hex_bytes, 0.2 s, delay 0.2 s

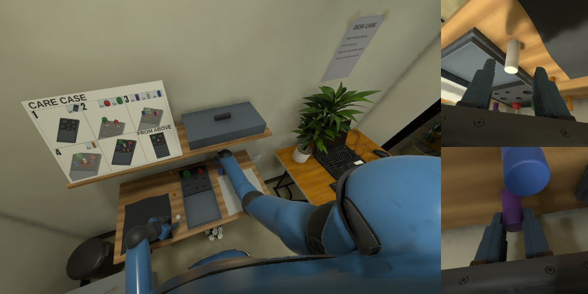R -9 859 602, -17 86 47, -94 0 -33, 24. L -241 816 204, 24 86 44, -88 0 47, 48. Base. Camera 905, 0 77 64, 100 0 0

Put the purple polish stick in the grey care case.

7938347047F88037F5FFF8008008008008008007B9800800800
